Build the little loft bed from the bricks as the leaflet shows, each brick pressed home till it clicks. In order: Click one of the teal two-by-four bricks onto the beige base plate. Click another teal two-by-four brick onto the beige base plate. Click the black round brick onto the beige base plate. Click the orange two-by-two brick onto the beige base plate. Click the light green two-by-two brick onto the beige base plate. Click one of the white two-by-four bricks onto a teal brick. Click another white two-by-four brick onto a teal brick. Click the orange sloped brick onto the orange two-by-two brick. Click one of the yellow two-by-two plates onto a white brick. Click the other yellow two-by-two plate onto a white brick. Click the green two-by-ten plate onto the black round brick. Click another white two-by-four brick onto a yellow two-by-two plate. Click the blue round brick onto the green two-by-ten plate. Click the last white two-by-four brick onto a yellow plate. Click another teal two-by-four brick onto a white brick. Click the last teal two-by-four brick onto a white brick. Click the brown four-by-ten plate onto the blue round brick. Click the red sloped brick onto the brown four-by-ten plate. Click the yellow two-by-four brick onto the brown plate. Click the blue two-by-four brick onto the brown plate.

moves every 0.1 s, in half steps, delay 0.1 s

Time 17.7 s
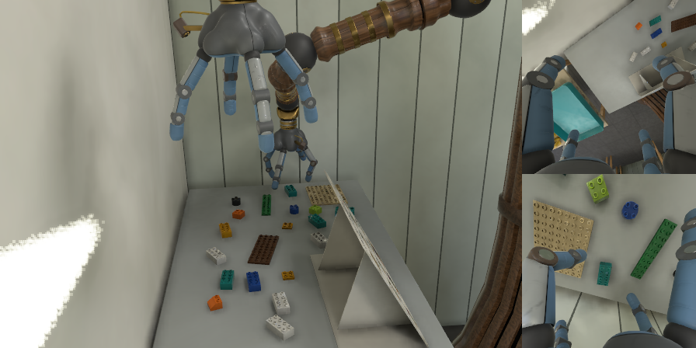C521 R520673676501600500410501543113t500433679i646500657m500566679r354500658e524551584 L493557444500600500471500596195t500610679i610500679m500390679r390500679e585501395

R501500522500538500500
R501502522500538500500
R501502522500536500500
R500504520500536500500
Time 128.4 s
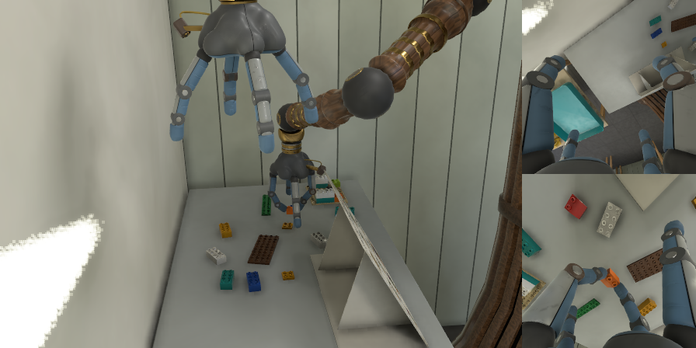C521 R520670607500600500400500500026t500481678i627500672m500527678r384500677e557563516 L493557443500600500471500596195t500610679i610500679m500390679r390500679e585501395

R557496577502552499500e458496548
R558496573500552500500e456494553
R558498573500552500500e456496558
R556498573502552499500e459498563
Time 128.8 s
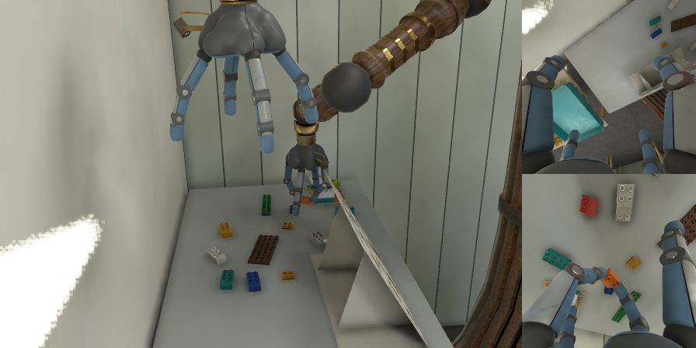C521 R532670624500600500408500540026t500481678i627500672m500526678r384500677e547562527 L493557443500600500471500596195t500610679i610500679m500390679r390500679e585501395

R557500571499554498500e460498567
R559500570500554500500
R559502570502552499500
R556504569500552500500
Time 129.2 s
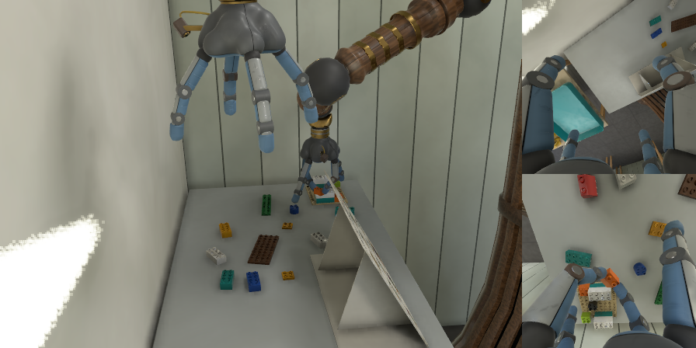C521 R545670640500600500432500573026t500481678i627500672m500526678r384500677e538562542 L493557444500600500471500596195t500610679i610500679m500390679r390500679e585501395

R555504567500552500500e470502580
R554508565500552500500e477506579
R553512562500550500500
R541512545500536500500
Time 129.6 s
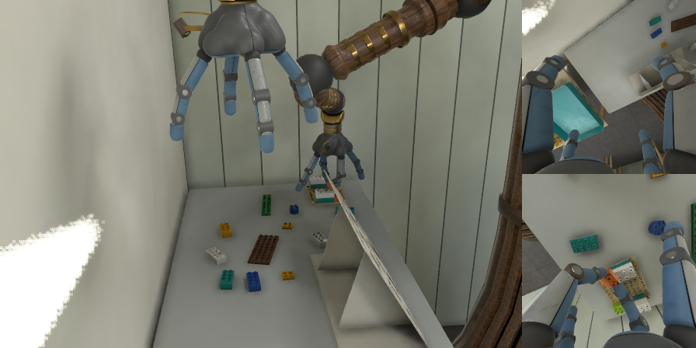C521 R556672655500600499466501594026t500481678i627500672m500526678r384500677e531562561 L493557444500600500471500596195t500610679i610500679m500390679r390500679e585501396

R524510524502520499500
R511506510502510499500
R503504503
hold
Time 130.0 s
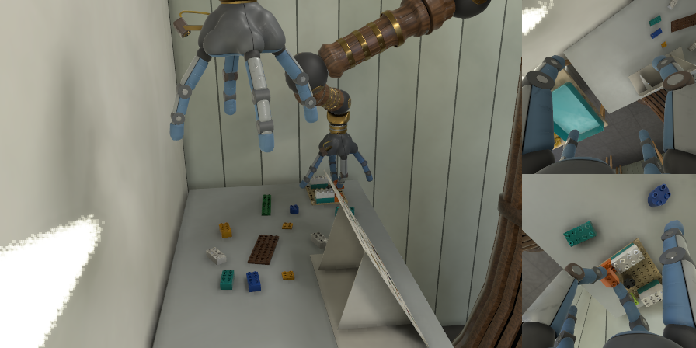C521 R561674660500600500481501598026t500481678i627500672m500526678r384500677e529562571 L493557444500600500471500596195t500610679i610500679m500390679r390500679e585501396

hold
hold
hold
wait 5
R503500497
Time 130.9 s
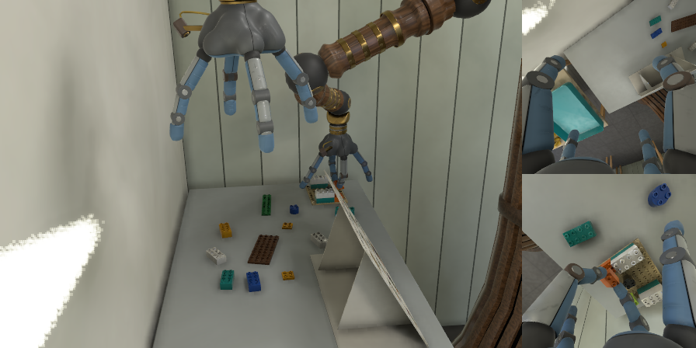C521 R561675660500600500481500598026t500481678i627500672m500526678r384500677e529562571 L493557444500600500471500596195t500610679i610500679m500390679r390500679e585501396

hold
hold
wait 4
R501502502500498500500
R500506504498496501500
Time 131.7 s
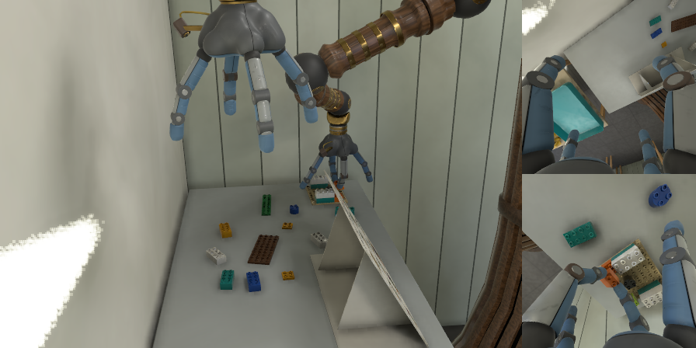C521 R561675659500600500481500598026t500481678i627500672m500526678r384500677e529562571 L493557444500600500471500596195t500610679i610500679m500390679r390500679e585501396

R502510504
R503514501
R502518499
R500518500
